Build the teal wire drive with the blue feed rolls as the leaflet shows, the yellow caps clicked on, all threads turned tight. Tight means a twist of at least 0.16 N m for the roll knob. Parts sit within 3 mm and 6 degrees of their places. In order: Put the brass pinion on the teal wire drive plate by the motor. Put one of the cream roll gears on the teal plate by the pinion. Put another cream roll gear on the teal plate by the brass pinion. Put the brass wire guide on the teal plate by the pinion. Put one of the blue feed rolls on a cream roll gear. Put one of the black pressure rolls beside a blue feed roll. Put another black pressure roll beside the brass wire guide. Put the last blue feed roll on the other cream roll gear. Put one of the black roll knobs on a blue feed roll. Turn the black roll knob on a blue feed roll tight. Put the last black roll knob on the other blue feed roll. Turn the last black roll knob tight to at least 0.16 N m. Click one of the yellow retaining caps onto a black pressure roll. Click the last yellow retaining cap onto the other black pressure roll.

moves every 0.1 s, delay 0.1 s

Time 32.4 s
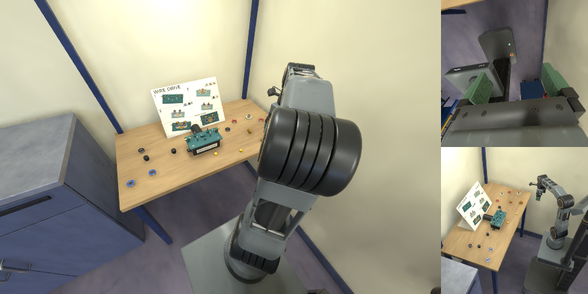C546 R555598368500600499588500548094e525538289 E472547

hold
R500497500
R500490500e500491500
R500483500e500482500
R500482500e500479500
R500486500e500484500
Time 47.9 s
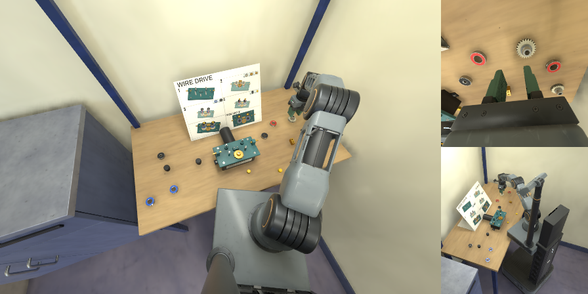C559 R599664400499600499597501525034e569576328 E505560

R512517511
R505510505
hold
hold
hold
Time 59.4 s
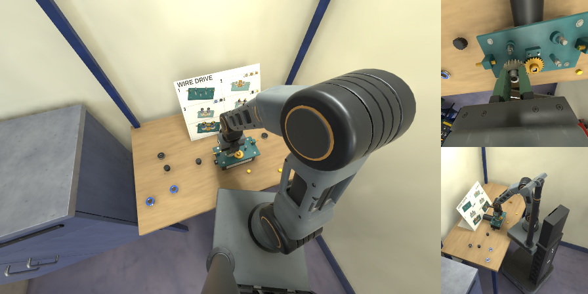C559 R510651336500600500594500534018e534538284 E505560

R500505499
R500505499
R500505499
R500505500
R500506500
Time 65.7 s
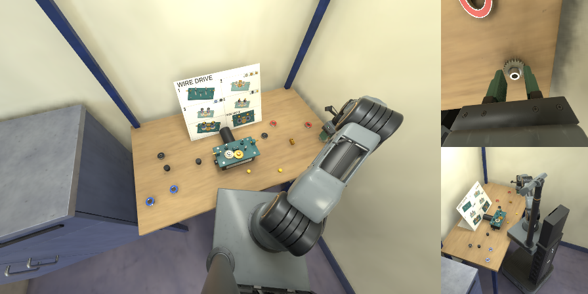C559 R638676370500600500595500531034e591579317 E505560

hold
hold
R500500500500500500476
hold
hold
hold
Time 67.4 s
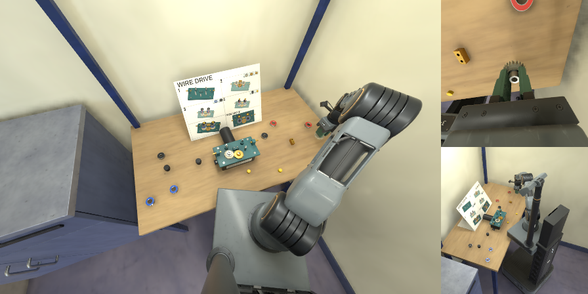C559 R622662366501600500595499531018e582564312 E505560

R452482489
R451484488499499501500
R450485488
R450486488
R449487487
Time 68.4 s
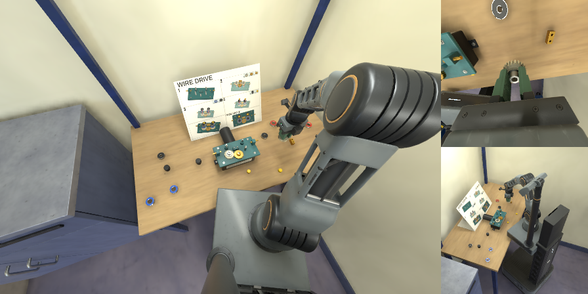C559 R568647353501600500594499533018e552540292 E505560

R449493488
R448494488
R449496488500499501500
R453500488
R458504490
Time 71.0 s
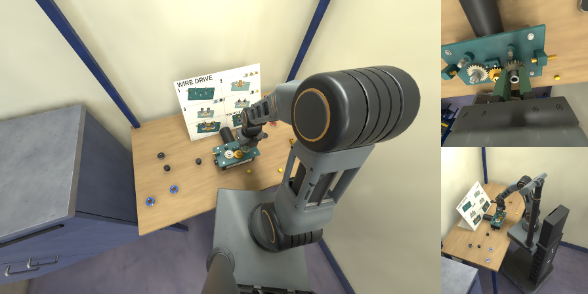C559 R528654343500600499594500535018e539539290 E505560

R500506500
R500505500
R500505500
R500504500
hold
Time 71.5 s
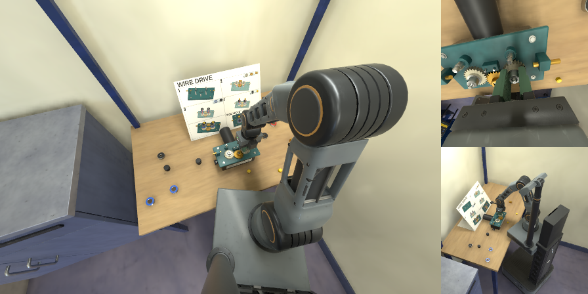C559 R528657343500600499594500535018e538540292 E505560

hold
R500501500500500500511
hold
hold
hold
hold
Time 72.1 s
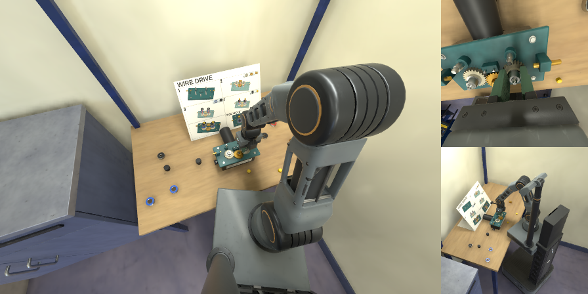C559 R528658343500600500594500535027e538540293 E505560

R500499500
hold
hold
hold
R501491500
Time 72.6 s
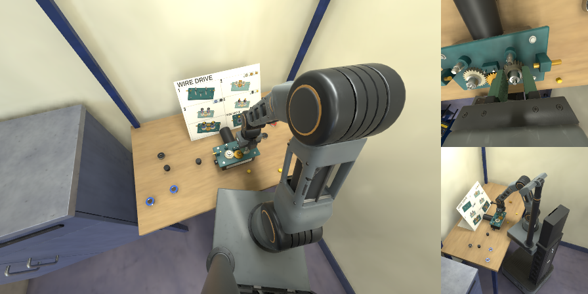C559 R528658343500600499594500535029e538540292 E505560

R503482500500501500500
R511480503
R522483507500502500500
R535488512500503500500
R545494515500503500500
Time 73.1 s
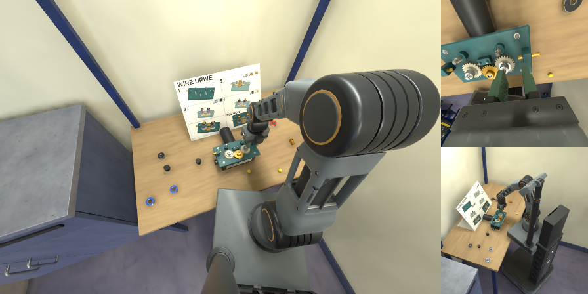C559 R535649346500600500595500532029e541538287 E505560

R550499517500503500500
R551503517500503499500
R551506516500502499500
R550509516500502499500
R549512517500503499500
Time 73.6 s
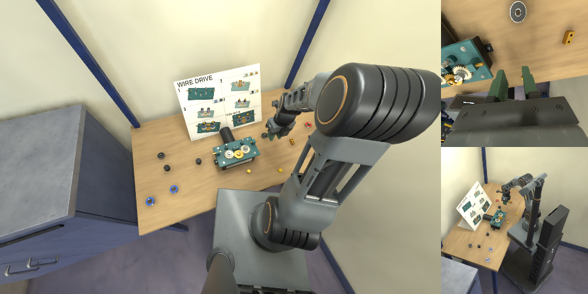C559 R562650354500600499596501527029e549540293 E505560

R548515516500503499500
R548519516
R545523515501502500500
R538527513501503500500
R530529510500503499500
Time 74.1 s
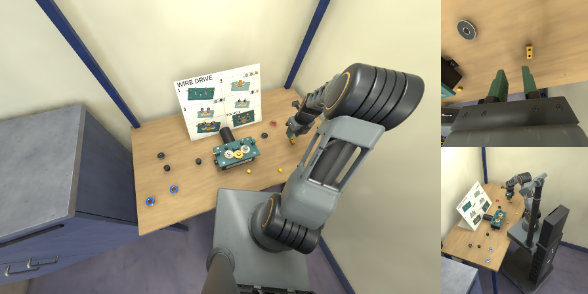C559 R588660363499600500597501523029e562549306 E505560

R518526507500503499500
R508521503
R502512501
R501504500500501499500
hold
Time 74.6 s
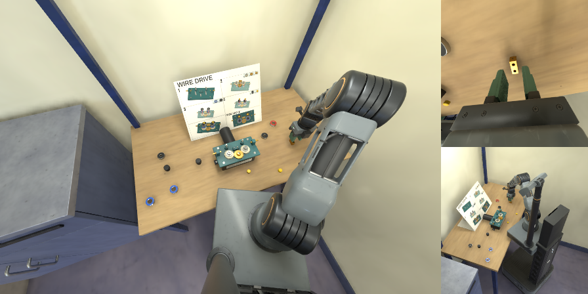C559 R595671365500600500598500519029e569558313 E505560

hold
R499509500
R499517501500501500500
R500518501
R500515500
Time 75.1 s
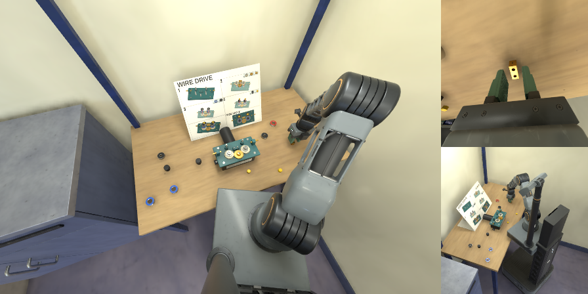C560 R595675365500600499598500518029e570560315 E505560

R500509500
hold
hold
R500500500500500500479
hold
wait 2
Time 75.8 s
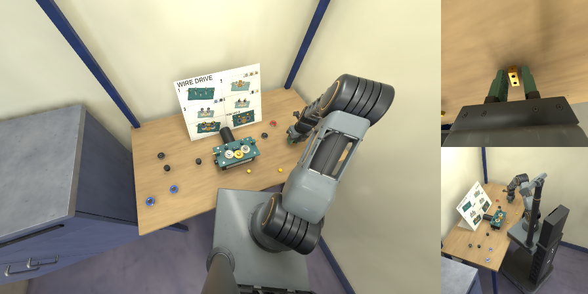C559 R595679365500600499598500518029e571562317 E505560

hold
hold
hold
hold
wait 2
R497490499500505500500
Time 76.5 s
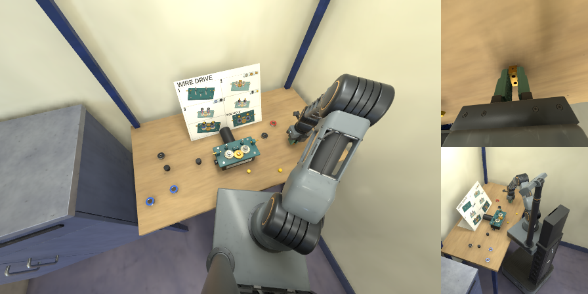C559 R595679365500600499598500518014e571562317 E505560

R493479498500511500500
R482471495500515500500
R471468492500518501500
R464469490500519501500
R460472489500519501500
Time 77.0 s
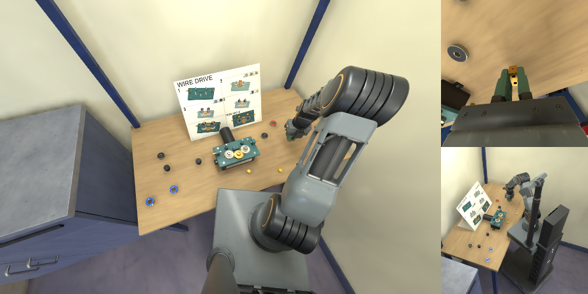C559 R585665363500600500600500492014e564554311 E505560

R457475488500519500500
R456478488500519500500
R455480488500519501500
R454481487499518501500
R453483487499518501500
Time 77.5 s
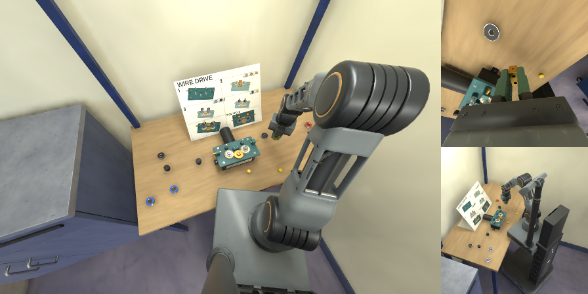C559 R561653356500600500590500457014e551543298 E505560

R452485487500519501500
R452488487500519501500
R452491487500519501500
R451495487500519501500
R452499487500519501500
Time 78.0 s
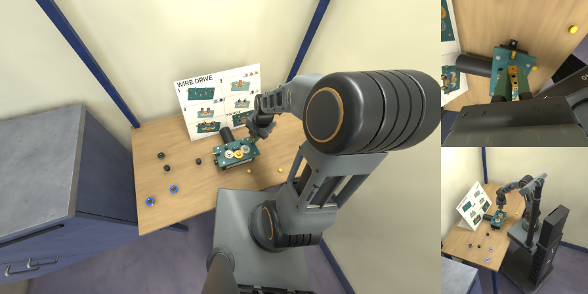C559 R535646349501600500570500428014e542538287 E505560

R459507489499519501500
R467514492499519501500
R479518496500519501500
R490517498500518501500
R497510499500511501500
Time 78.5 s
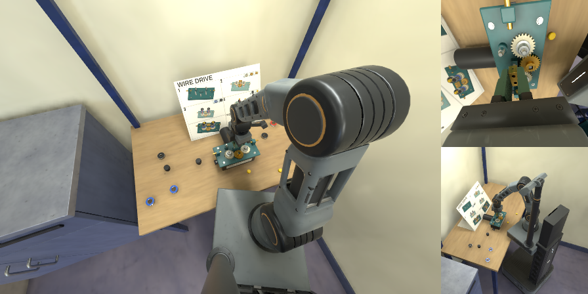C559 R518652344500600500540500408014e536539288 E505560

hold
hold
R500500500
hold
R500501500
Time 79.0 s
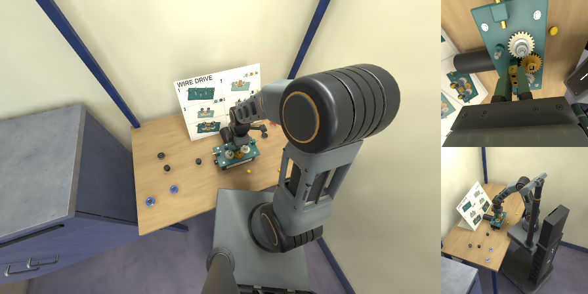C559 R517653344499600500534500406014e535539290 E505560

R501503500500499499500
R501504500
R500503500
R500503500
R500504500
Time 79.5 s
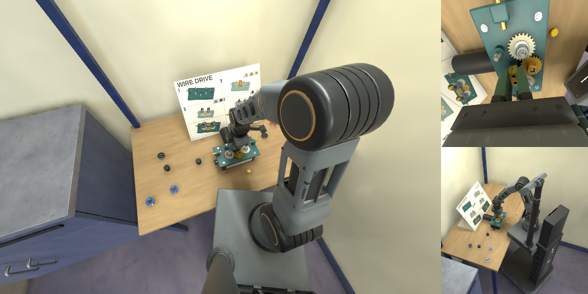C559 R517655344500600500535500406014e535540291 E505560

R500504500
R500503500
hold
R500501500
hold
hold
R500500500
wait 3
R500500500500500500510
hold
R500501500
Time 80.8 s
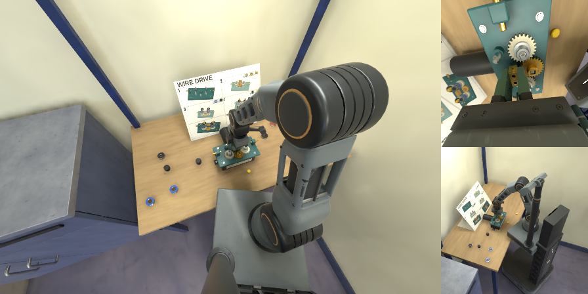C559 R517656344500600500535500406014e534540293 E505560

hold
hold
hold
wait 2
R500491500
R498483499500500500528
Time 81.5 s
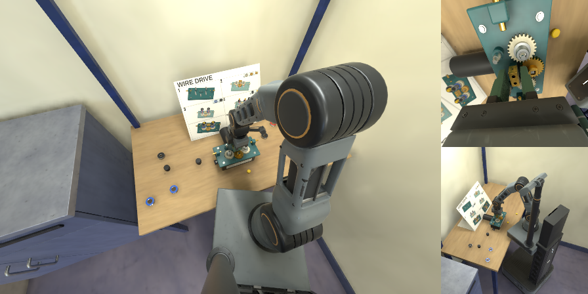C559 R517656344500600500535500406024e534541293 E505560

R490482494
R481485488
R469491481
R461497476
R457501474
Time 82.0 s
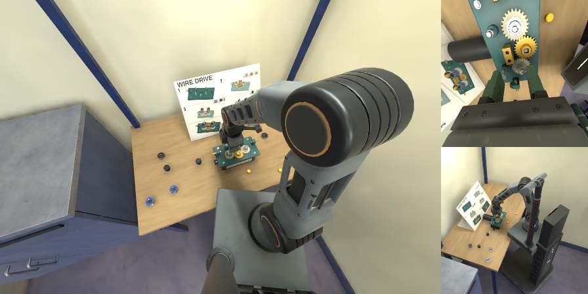C559 R509649339501600500535500406048e534538285 E505560

R455504474
R455507473
R455509474
R455510473
R456512473
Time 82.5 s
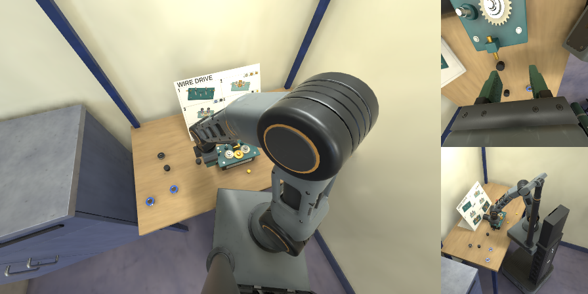C559 R485651325501600500535500406052e525539283 E505560

R456513474
R457515475
R457517475
R458519475
R463521478
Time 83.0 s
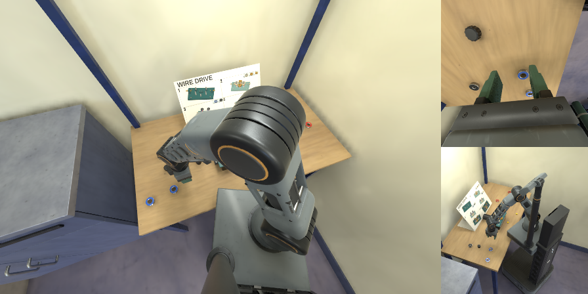C559 R461659310501600500535500406052e510545283 E505560

R469523482
R479521488
R488518494
R495510498
R499503499500500501500
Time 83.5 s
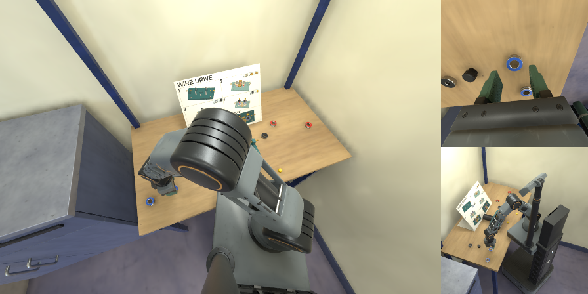C559 R447670302501600500535500406052e497553282 E505560

R500500500
hold
hold
hold
R502510501
R502520501
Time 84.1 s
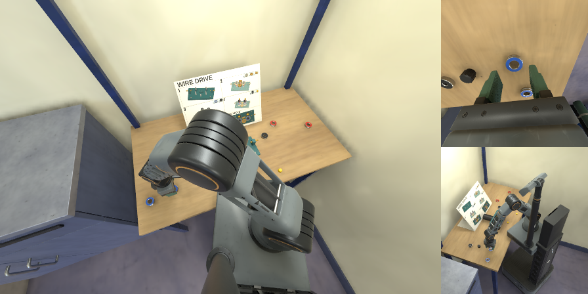C559 R447671302500600500535500406052e496553283 E505560

R501523501
R501519501
R501511501
R500504500
hold
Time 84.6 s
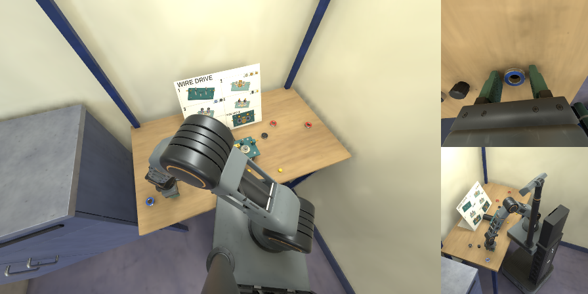C560 R448680302501600500535500406052e491559285 E505560

R500499500500500500476
hold
R500500500
hold
hold
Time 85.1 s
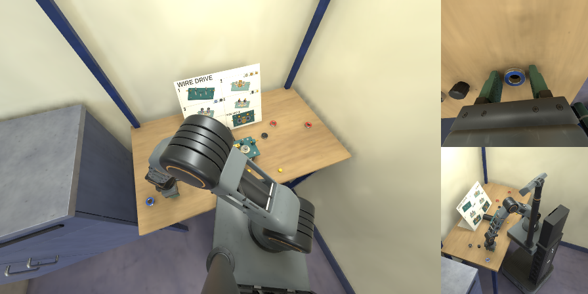C559 R447680302500600500535500406049e491559285 E505560

hold
hold
hold
hold
R500500500500500500490
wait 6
R500490500
R502480501
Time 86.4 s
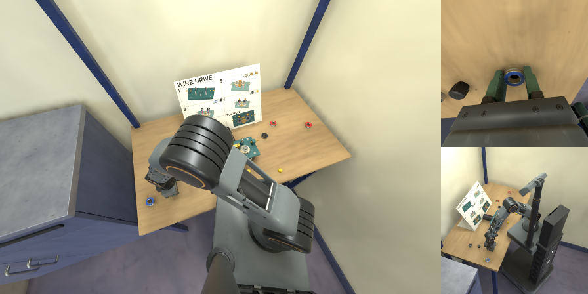C559 R448680302501600500535500406036e491559285 E505560

R509473504
R517471508
R526471513
R535474517
R540477520
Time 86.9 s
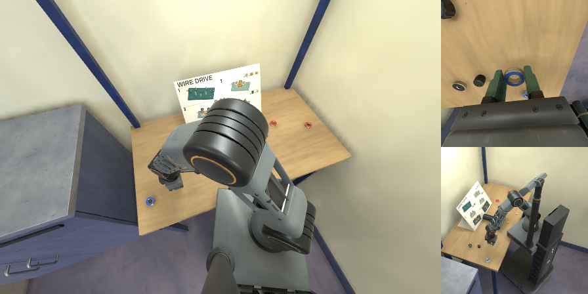C559 R456665307500600500535500406036e502549283 E505560

R542480521
R543482522
R544484522
R544486522
R544487522
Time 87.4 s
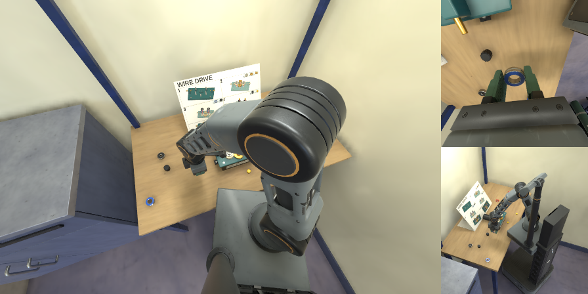C559 R480655318500600500535500406036e520540283 E505560

R544488523
R544489523
R545491523500501499500
R545492523
R545494523
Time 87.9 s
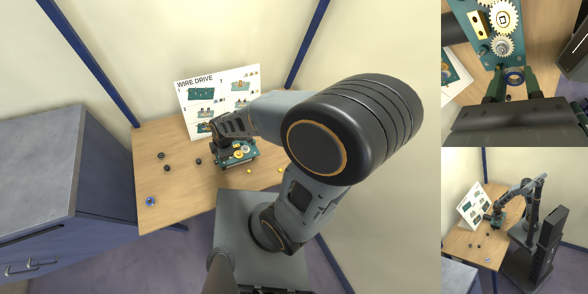C559 R504649331499600500534500406036e533537280 E505560

R545496523
R542500522
R537504520
R525508514
R515511508
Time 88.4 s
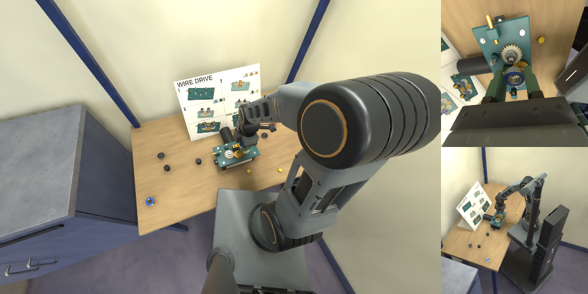C560 R526648342499600499534500406036e539537283 E505560

R507508504
hold
hold
hold
R500500501
R499502501501500501500
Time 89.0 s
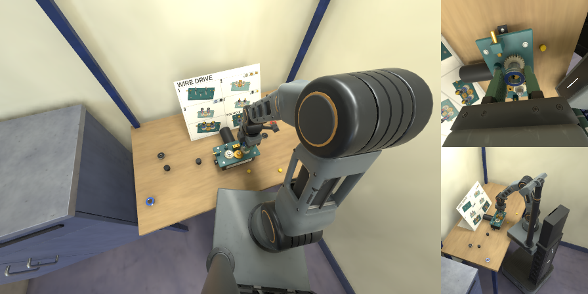C559 R528651343500600500534500406036e539538287 E505560

R499504500
R500505500
R500505500
R500505500
R500505500
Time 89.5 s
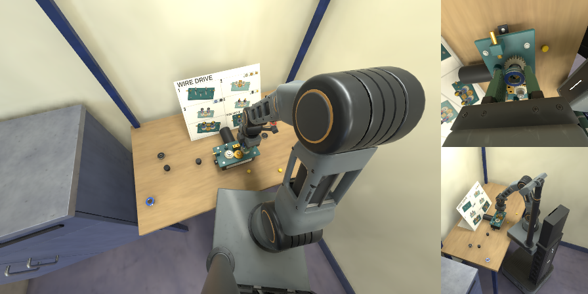C560 R528654343499600501534501406036e539539288 E505560

R500505500
R500505500
R500505500
R500505500
R500505500
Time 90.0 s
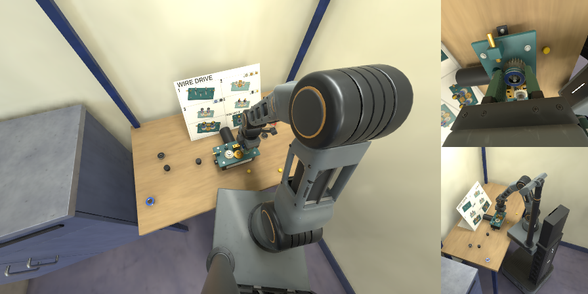C559 R528657343499600501534501406036e539539291 E505560

R500504500
hold
hold
R500500500
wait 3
R500500500500500500510
R500501500500500500505
hold
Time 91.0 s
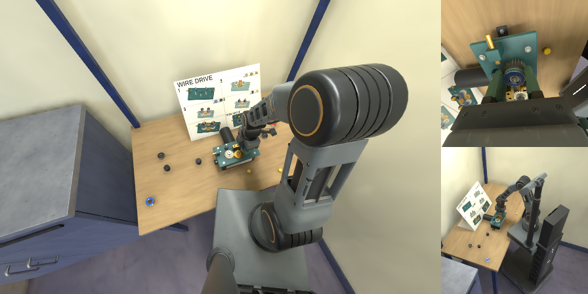C559 R528658343499600501534501406036e538540292 E505560

hold
hold
hold
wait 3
R501491500
R501483500
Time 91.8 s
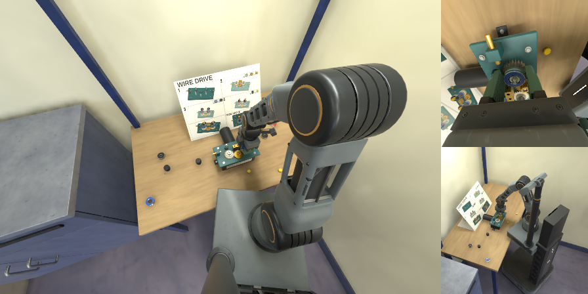C559 R528658343499600501534501406041e538540292 E505560

R503481503500499500500
R507484507500498500511
R517490517500497500500
R526496525500497500500
R532501531499497499500
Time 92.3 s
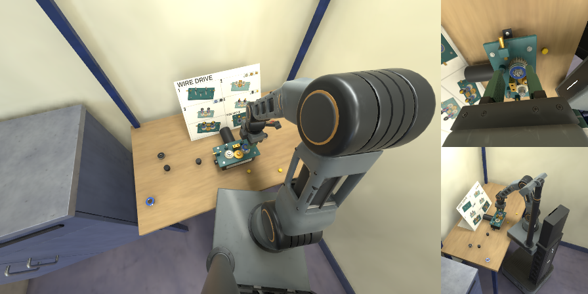C559 R532649347499600501537501407044e541538288 E505560

R534505534500497499500
R534509534500496500500
R534514533500496500500
R532519531501497499500
R529524529501497499500
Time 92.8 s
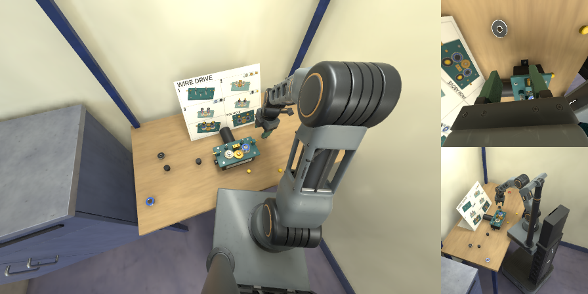C559 R550653365499600500543500410052e546545303 E505560

R523529523500496499500
R516531517500496499500
R509526509501497500500
R504519504501497500500
R501510501
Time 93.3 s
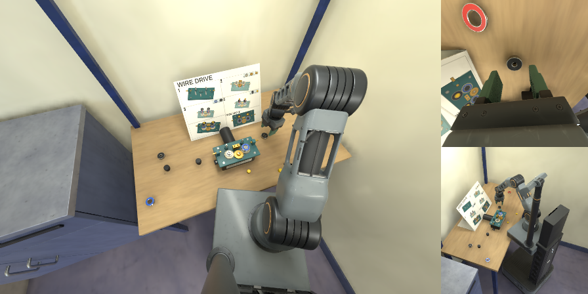C560 R561668376499600500548500412052e552556317 E505560

hold
hold
R500500500
R500502500500501500500
R500511500500507500500
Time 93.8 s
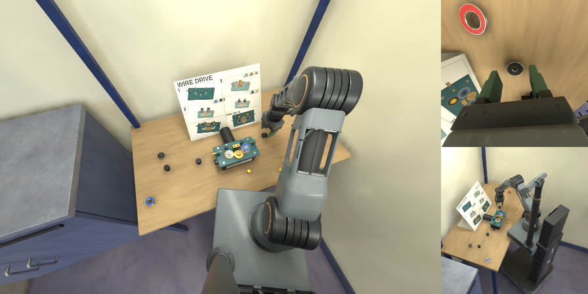C559 R562670376500600500550500413052e553558319 E505560

R500520500500513500500
R500522500500512500500
R500519500500508500500
R500511500
hold
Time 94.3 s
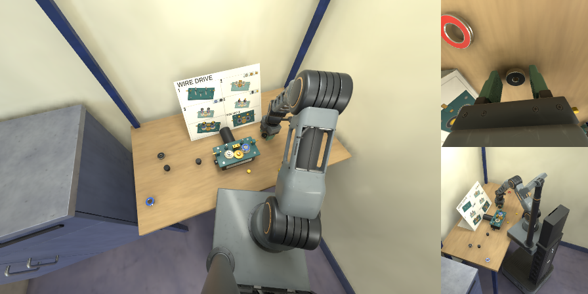C559 R562679376500600500535500406052e553563323 E505560

hold
R500500499500500500476
hold
R500501500
hold
hold
